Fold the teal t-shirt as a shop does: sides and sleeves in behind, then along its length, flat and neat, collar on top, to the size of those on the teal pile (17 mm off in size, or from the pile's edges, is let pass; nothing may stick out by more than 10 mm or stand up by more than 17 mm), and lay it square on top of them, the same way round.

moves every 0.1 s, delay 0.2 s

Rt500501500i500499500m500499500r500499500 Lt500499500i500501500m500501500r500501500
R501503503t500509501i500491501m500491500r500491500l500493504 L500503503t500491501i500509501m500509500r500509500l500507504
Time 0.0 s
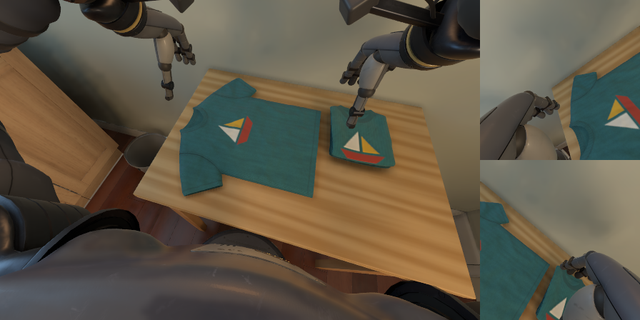C560 R547556318500600500522500598096t515488623i521606624m504606625r487607622l472604602e618524271 L464557336500600500478500402096t515512623i521394624m504394625r487393622l472396602e382537308

R501508507t500512501i500487501m500488500r500488500l500491505 L501507508t500488501i500513501m500512500r500512500l500509505
R502512511t500515501i500487501m500488500r500488500l501491504 L502512513t500485501i500513501m500512500r500512500l501509504
R502515514500501500500t500513500i500488500m500488500r500488500l501490504 L503515516500501500500t500487500i500512500m500512500r500512500l501510504
R503518516t500512500i500489500m500488500r500488500l500492502 L503517518t500488500i500511500m500512500r500512500l500508502
R503520518t500506500i500497500m500490500r500490500l500491501 L503519520t500494500i500503500m500510500r500510500l500509501
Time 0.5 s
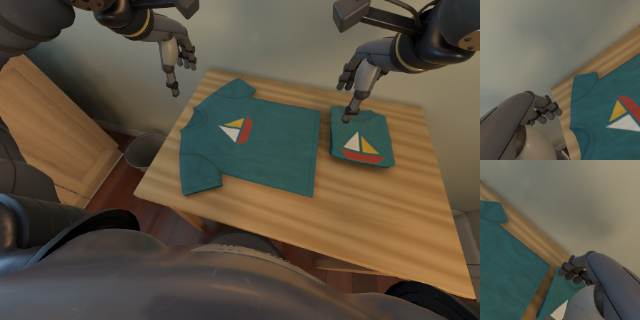C560 R548560321500600500522500598074t515503625i521590626m504593625r488593622l472594607e618526272 L464561340500600500478500402074t515497625i521410626m504407625r488407622l472406607e382539308

R503522520t500505500i500496500m500495500r500495500l500495500 L503521522500501500500t500495500i500504500m500505500r500505500l500505500
R504523521500501500500t500504500m500500499r500498500l500497500 L503523524t500496500m500500499r500502500l500503500
R504524522t501518498i500489499m500497499 L503524525t501482498i500511499m500503499r500501500
R504525523501501500500t500505500i500497500m500497500 L504524525501501500500t500495500i500503500m500503500
R504525522501501500500t500495500i500502500m500499501 L504524525t500505500i500498500m500501501
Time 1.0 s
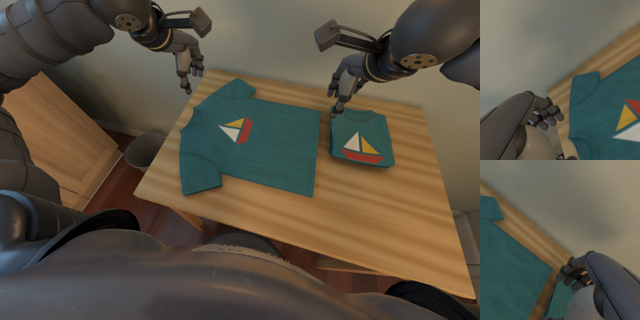C560 R550572332500600499524501597052t515514624i521581626m504582625r488581622l473584609e618533275 L466572352500600499476499403052t515486624i521419626m504418625r488418622l473416609e383544310

R504524522e496508506 L504524525
R503523521500501500500e497509506 L503523524500501500500
R503522520t500498500e495509507 L503521522
R503521518e496510506 L503519520e504505504
R503518516501501500500 L503517518
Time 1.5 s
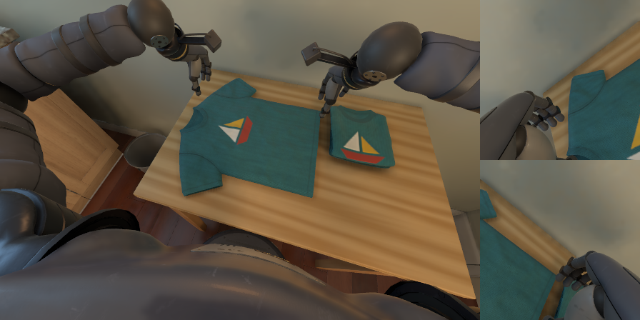C560 R552585344500600499525500597052t515514624i521580625m504580626r488581622l472583609e616539278 L468585365499600499475499403052t515487624i521420625m504420626r488419622l473417609e387550313

R503515514 L502514516501501500500
R502513512 L502513513
R501508508 L501508509
L500503504
R500500500
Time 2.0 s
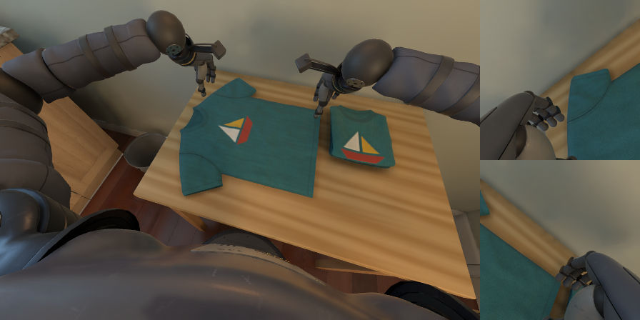C560 R553593352500600500526500597052t515513624i521580625m504580626r488581622l472583609e614544281 L469593374499600500474500404052t515487624i521420625m504420626r488419622l473417609e390553315

hold
hold
R501502500 L500502501
R502505500 L500505502
R504508500500501500500 L500508502
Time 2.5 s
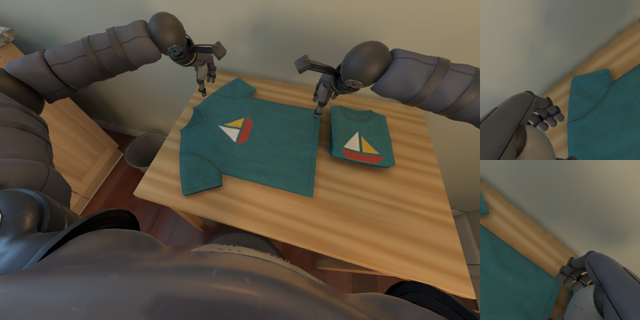C560 R553594352500600500526500597052t515513624i521580625m504580626r488581622l472583609e614544281 L469594375500600500474500404052t515487624i521420625m504420626r488419622l473417609e390553315

R505510501 L500511503
R505512501 L500513503
R505514500 L500514503
R504515500 L500515503500501500500
R503516500 L501516502
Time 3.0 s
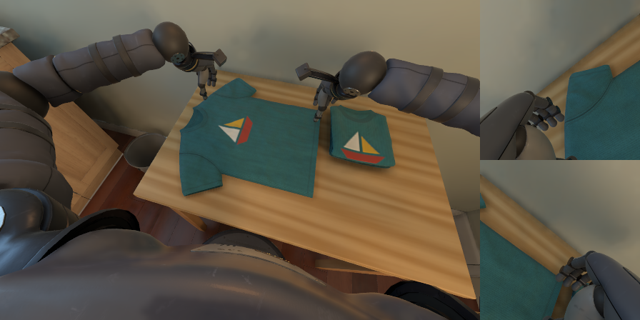C560 R555599352500600500527500596052t515513624i521580625m504580626r488581622l472583609e614547280 L469599376500600500474500404052t515487624i521420625m504420626r488419622l473417609e390555315

R502516500500501500500 L501515501
R501516500 L500515500
R499514500 L500514500
R499513500e499503501 L500513500
R500512500 L499512500
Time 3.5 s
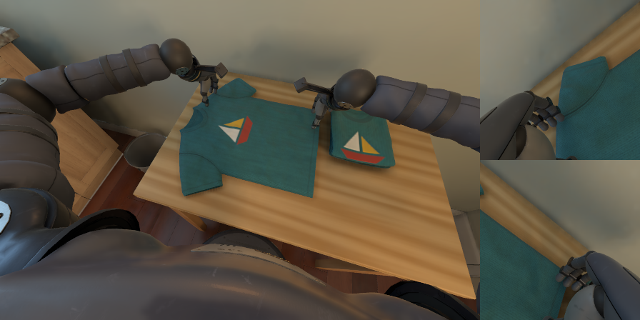C560 R557608352500600500528500596052t515513624i521580625m504580626r488581622l472583609e615551280 L469607377500600500473500404052t515487624i521420625m504420626r488419622l473417609e391559315

R501509500 L499510500
R500506499 L500506500
hold
hold
R500500500
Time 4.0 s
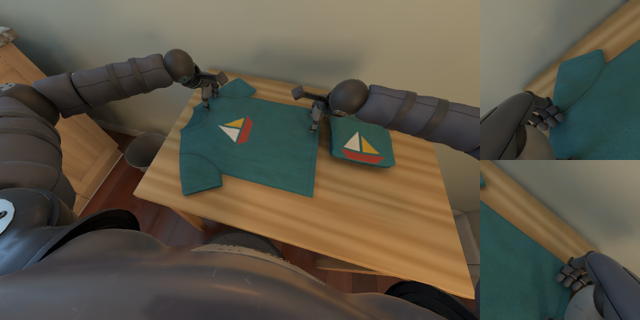C560 R556612352500600500528500596052t515513624i521580625m504580626r488581622l473583609e614553280 L469612377500600500473500404052t515487624i521420625m504420626r488419622l473417609e391561315

R500502500 L500502500
R500503500 L500503500
hold
R500502500
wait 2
R500502500500500500500t500504500i500496500m500496500r500496500l500496500 L500502500501500499500t500496500i500504500m500504500r500504500l500504500
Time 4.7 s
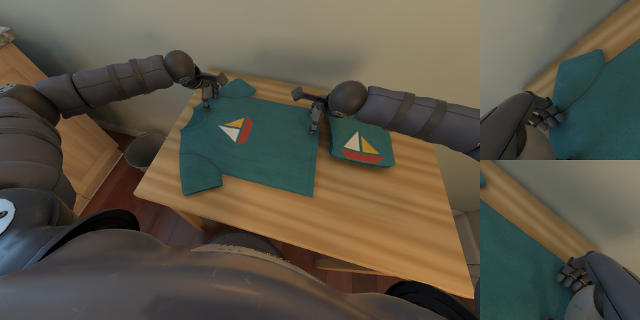C560 R556613353500600501528499596052t515513624i521580625m504580625r488581622l473583609e614553280 L469613377500600500473500404052t515487624i521420625m504420625r488419622l473417609e391561315

R500502500501500500500t500505500i500495500m500495500r500495500l500495500 Lt500495500i500505500m500505500r500505500l500505500
Ri500495500m500495500r500495500l500495500 L500502499i500505500m500505500r500505500l500505500
Rt500505500i500495500m500495500r500495500l500495500 Lt500495500i500505500m500505500r500505500l500505500
Ri500495500m500495500r500495500l500495500 Li500505500m500505500r500505500l500505500
Rt500504500i500495500m500495500r500495500l500495500 Lt500496500i500505500m500505500r500505500l500505500
Rt500504500i500495500m500495500r500495500l500495500 Lt500496500i500505500m500505500r500505500l500505500
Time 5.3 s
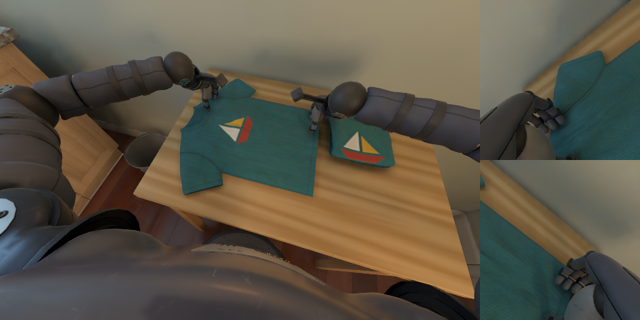C560 R556613353500600501527498596043t515517624i521575625m504574625r488575622l473577609e614554280 L469613377501600501473501404043t515483624i521425625m504426625r488425622l472423609e391561315

Rt500505500i500495500m500495500r500495500l500495500 Lt500495500i500505500m500505500r500505500l500505500
Rt500505500i500495500m500495500r500495500l500495500 Lt500495500i500505500m500505500r500505500l500505500
Rt500505500i500494500m500495500r500495500l500495500 Lt500495500i500505500m500505500r500505500l500505500
Rt500506500i500494500m500495500r500495500l500495500 Lt500495500i500506500m500505500r500505500l500505500
Rt500506500i500494500m500495500r500495500l500495500 Lt500494500i500506500m500505500r500505500l500505500
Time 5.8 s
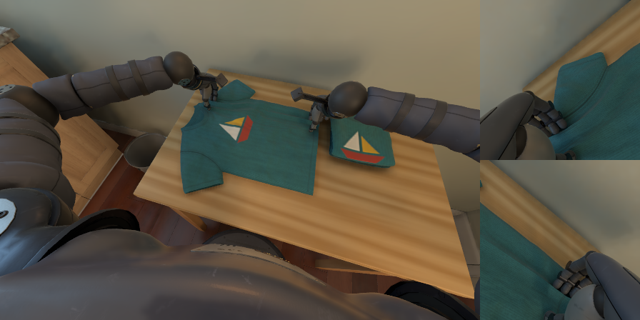C560 R556613353500600501527499596031t515521624i521567626m504566625r488567622l473569609e614554280 L469613377501600501473501404031t515479624i521433626m504433625r488433622l472431609e391561315

Rt500506500i500494500m500495500r500495500l500495500 Lt500494500i500506500m500505500r500505500l500505500
Rt500507500i500494500m500495500r500494500l500495500 Lt500494500i500506500m500505500r500505500l500505500
Rt500507500i500493500m500495500r500494500l500495500 Lt500494500i500506500m500505500r500505500l500505500
Rt500507500i500493500m500495500r500494500l500495500 Lt500494500i500507500m500505500r500505500l500505500
Rt500508500i500492499m500494500r500494500l500495500 Lt500493500i500507500m500505500r500506500l500505500
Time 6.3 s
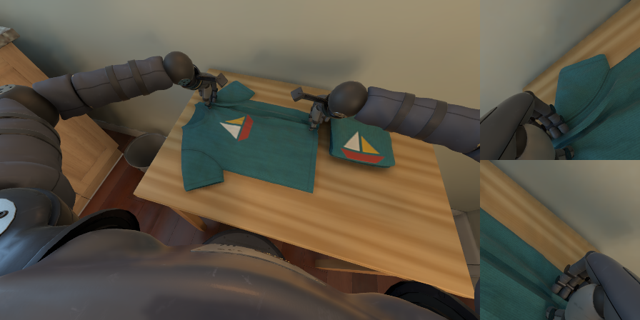C560 R556613353500600501527499596017t515527625i521558626m504559626r488559622l472561609e614554280 L469613377501600501473501404016t515472625i521441626m504441625r488441622l472440609e391561315

Rt500508500i500492498m500494500r500494500l500495500 Lt500493500i500508499m500506500r500506500l500505500
Rt500509499m500494499r500494500l500495500 Lt500492499i500507498m500506499r500506500l501506500
Rt500506498i500497499m500498499l500495500 Lt500496499m500506499r500505499l501505500
Rt502522493i499489496m500494497 Lt501487496i499506498m500503498
Rt504536484i497481491m501490495 Lt503471489i498514494m500507496
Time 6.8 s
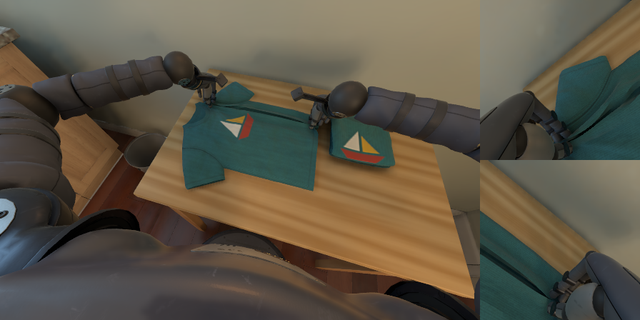C560 R556612353500600502528498596003t515533626i521550626m504552626r487550622l472553609e614553280 L469613377501600501473502404004t515467626i521449626m504448626r488449622l472447609e391561315

Rt506545475i496477487m501487493 Lt505458479i497521490m501510494r500501500
Lt507455476i498524488m501512494
Ri496476487 Lt507456476
hold
Lt506455475i497525487
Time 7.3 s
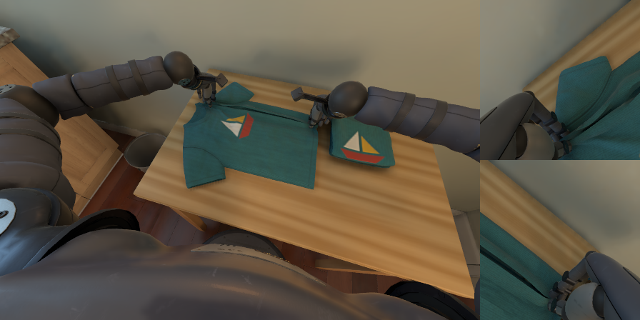C560 R556613353500600502528498596000t516536625i522550625m508551626r488547622l472549609e614553280 L469613377501600501473501404000t515465625i521450626m503450625r487453622l473451609e391561315

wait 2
R501499500 L500499501
R501495501 L500494501e498494500
R501489502 L500489502
R500484502 L500484502501500500500
R500480502 L500481502
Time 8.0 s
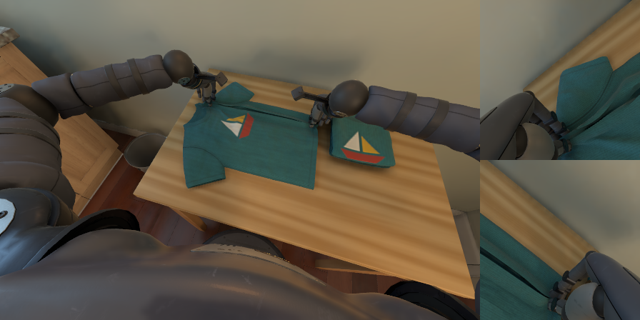C560 R556612352500600501528499596000t516537625i522550626m508551626r488547622l472549609e615553280 L469612377500600501473501404000t515464625i521449626m502450625r487453622l473451609e391560314

R501479502 L501479503
R501479503 L501479503
R501479505 L501479504
R501481506e499488502 L501480504
R502482505 L501482504
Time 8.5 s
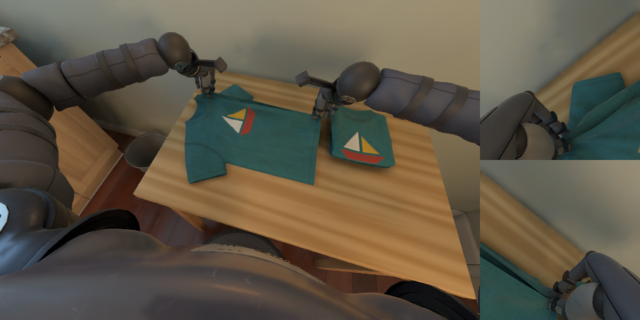C560 R557602354500600501528499596000t516537625i522550626m508551626r488547622l472549609e615549280 L470602378500600502473502404000t515464625i521449626m502450625r487453621l473451609e391557315

R501485504 L501485504
R501488504 L500488503
R501493503 L500493502
hold
hold
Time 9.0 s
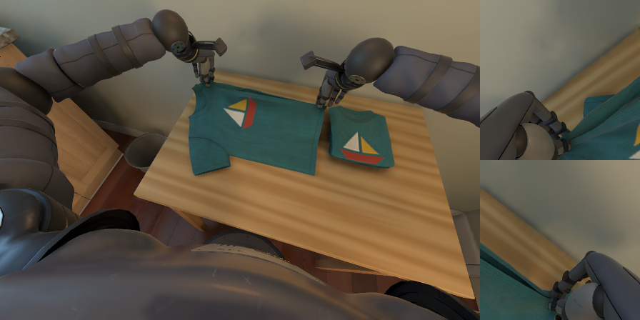C560 R557594356500600501528499596000t516537625i522550626m508551626r488547622l472549609e614545281 L470594381500600502473502404000t515464625i521449626m502450625r487453621l473451609e392554317

R500500500
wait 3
L500499500
R500499500
R500496503501499500500 L500496503501500500500
R501492507502499499500 L501492506502500500500
R502490509503500499500 L501489508503499499500
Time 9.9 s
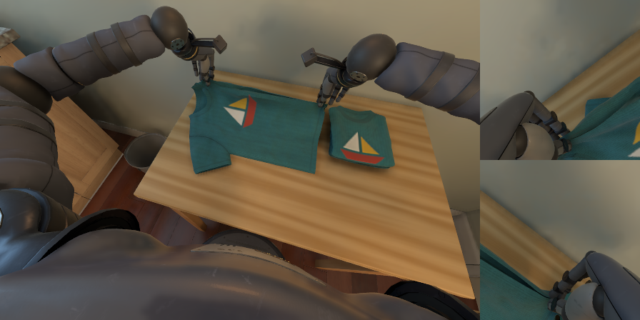C560 R557593357500600501528499596000t516537625i522550626m508551626r488547622l472549609e614544281 L470593381500600502473502404000t515464625i521449626m502450625r487453621l473451609e392554317

R502488510504500499500 L501488509503499499500
R501486512504499499500 L501486510504499499500
R502485514504499499500 L501484511504499499500
R502484514504499499500 L501483512504499499500
R503482515505499499500 L501483513505499499500
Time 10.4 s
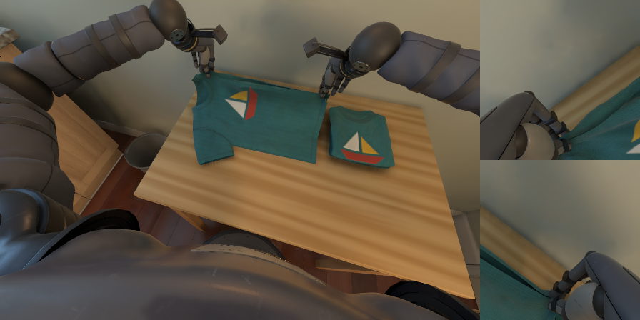C560 R558587362502600507526493596000t516537625i522550626m508551626r488547622l472549609e613543282 L471587385502600507474507404000t515464625i521449626m502450625r487453621l473451609e394553318

R502481516505499499500 L502482514505499499500e503491503
R502481516505499499500e496491504 L502481514505499499500e503492504
R502481516505499499500e496490503 L502481514505499499500
R503481516506499498500 L501482514505499498500
R503483516505499498500 L501482514506500498500
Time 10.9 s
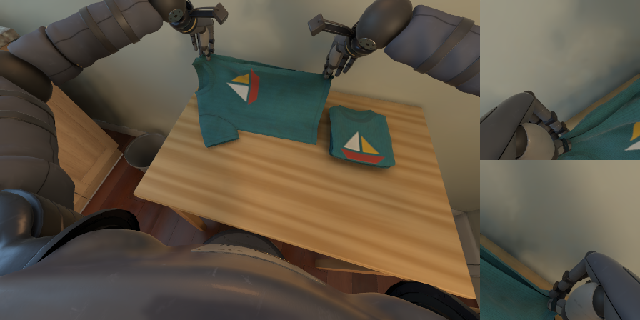C560 R559577371503599515524485596000t516537625i522550626m508551626r488547622l472549609e611539284 L471577393503599515476516404000t515464625i521449626m502450625r487453621l473451609e396549320

R502482516505499499500 L501482513505500499500
R502483515505499499500 L502483512505499499500
R503485513504500499500 L502484511504499499500
R502486512504500499500 L501486510504499499500
R501487511504499499500 L501487510504499499500
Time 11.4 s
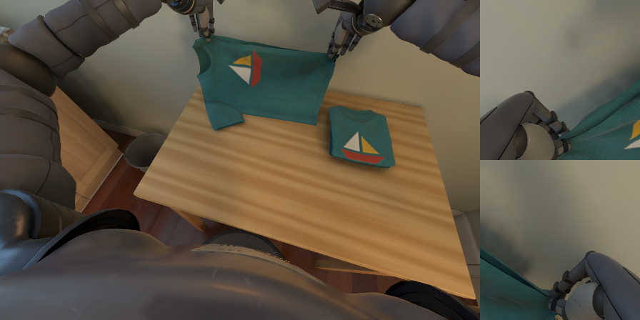C560 R561568380506597524522475594000t516537625i521550626m508551626r488547622l472549609e609536286 L472568400506597524478525406000t515464625i521449626m502450626r487453621l473451609e399547322

R501490509503499499500 L500490508503499499500
R502492507502500500500 L500492506502500500500
R501495504502500500500 L500495503
L500498501501500500500
R500500499
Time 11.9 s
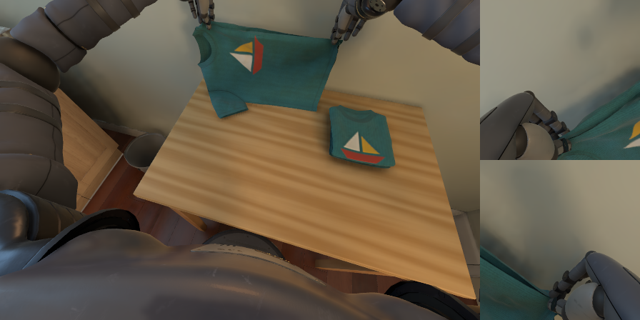C560 R562562385507595530521470593000t516537625i521550626m508551626r488547622l472549609e607535288 L473562405506595530479530407000t515463625i521448626m502450626r487453621l473451609e401545323

hold
hold
R500498500e500494499 L500499499
R500493500e500490499 L500494499e499491500
R500486500e500486500 L500486500e500484500
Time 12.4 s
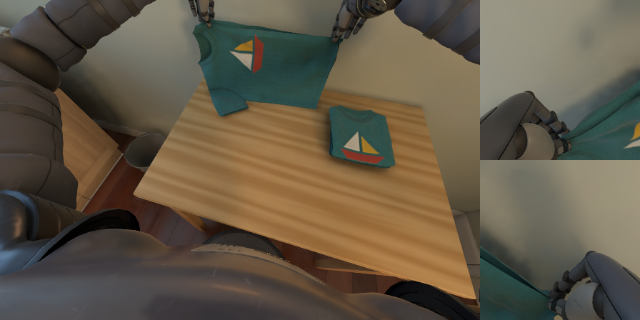C560 R562561386507595531521469593000t516537625i521550626m508551626r488547622l472549609e607535288 L473561406506595530479531407000t515463625i521448626m502450626r487453621l473451609e401545323

R500480499e500481501 L500479500e500479500
R500475499e500477500 L500474499e501476500
R500473499e499476500 L500472499e501476501
R500477500e499479500 L500477500e501480501
R500483500e500483501 L500483500e500483500
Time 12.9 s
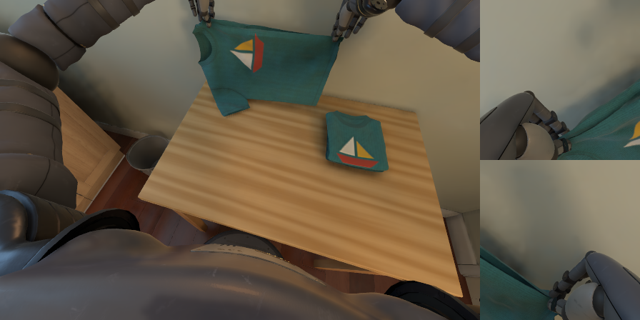C560 R562561386507595531521469593000t516537625i521550626m508551626r488547622l472549609e607533287 L473561406506595530479531407000t515463625i521448626m502450626r487453621l473451609e401543323

R500482500e500481501 L500482500e500481500
R500478500e500478500 L500478500e500478500
R500478499e500479500 L500478499e500478500
R500480499e500480500 L500480499e500480500
R500481500e500480500 L500480500e500480500
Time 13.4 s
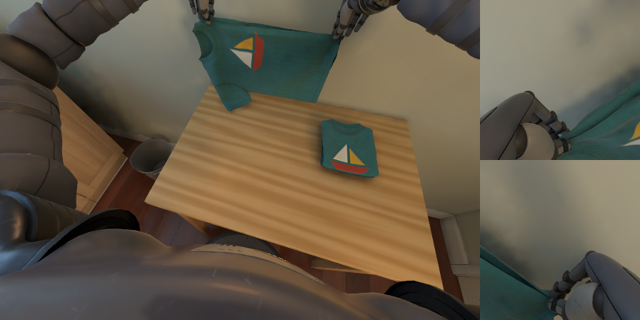C560 R562560386507595531521469593000t516537625i521550626m508551626r488547622l472549609e606533287 L473560406506595530479531407000t515463625i521448626m502450626r487453621l473451609e401544323

R500480500e500480500 L500480500e500480500
R500479500e500480500 L500479500e500480500
R500482499e500481500 L500482499e500481500
R500488499e501485500 L500488500e499485499
hold
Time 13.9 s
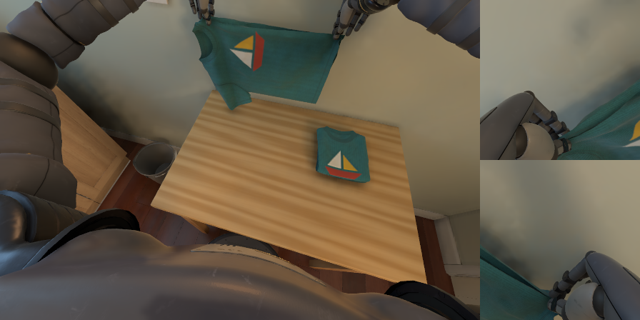C560 R562560386507595531521469593000t516537625i521550626m508551626r488547622l472549609e606533287 L473559406506595530479531407000t515463625i521448626m502450626r487453621l473451609e401544323

hold
hold
hold
hold
hold
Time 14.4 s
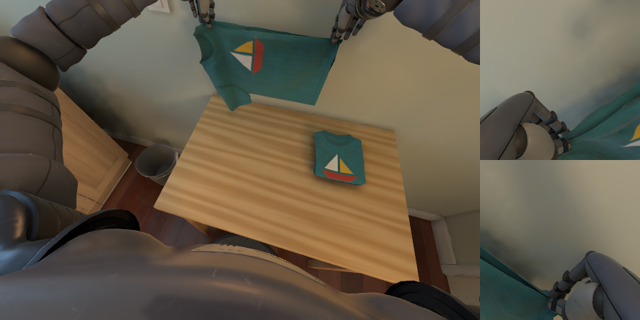C560 R562562386507595531521469593000t516537625i521550626m508551626r488547622l472549609e607534287 L473562406506595530479531407000t515463625i521448626m502450626r487453621l473451609e401545323

hold
hold
hold
hold
hold
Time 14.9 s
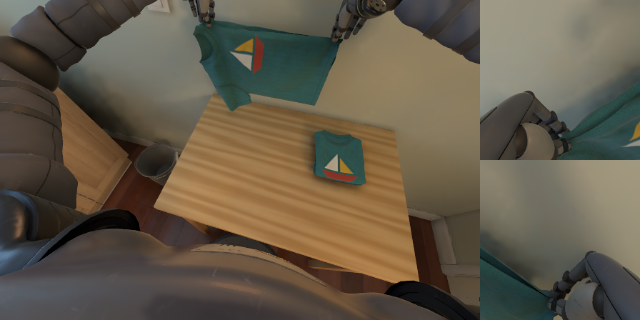C560 R562562386507595531521469593000t516537625i521550626m508551626r488547622l472549609e607534287 L473562406506595530479531407000t515463625i521448626m502450626r487453621l473451609e401545323

hold
hold
R501500504 L500500503501500500500
R502500507502500499500 L501500507502500499500
R502500508503500499500 L502500509502500499500
R502501508503500499500 L502500508503500499500
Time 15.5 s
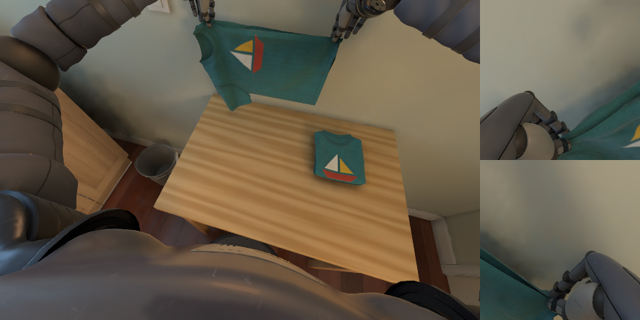C560 R562561387507595531521468593000t516537625i521550626m508551626r488547622l472549609e606534288 L473561407507595531479532408000t515463625i521448626m502450626r487453621l473451609e401545323

R502500508503500499500 L502501507504500499500
R501501506504500499500 L501501506504500499500
R501501504504500500500 L501501504504500499500
R501502502504500500500 L500501502504500499500
R500503499503500499500 L500503500503500500500
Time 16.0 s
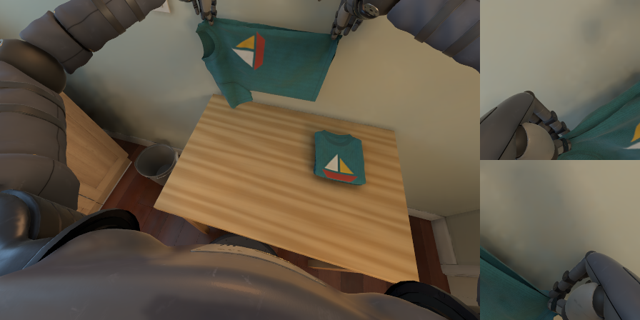C560 R563562391509593537520462590000t516537625i521550626m508551626r488547622l472549609e605536289 L474562411509593537480538410000t515463625i521448626m502450626r487453621l473451609e402547324

R499505496502500499500 L499504497502500500500
R499506493 L498507493
R498509490501500500500 L497509490m504512493
R498511488 L497511487501500500500
R497513485501500500500 L497513484
